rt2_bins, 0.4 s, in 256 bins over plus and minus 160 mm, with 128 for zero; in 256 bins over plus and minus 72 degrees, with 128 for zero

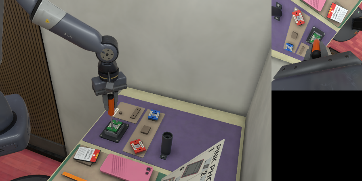R 470 -137 143, 0 -1 -100, -100 -2 0, 23. Base. Camera 267 -829 714, 33 75 -57, 92 -39 1

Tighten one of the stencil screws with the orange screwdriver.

0 128 128 122 129 128 106 221 128 128 128
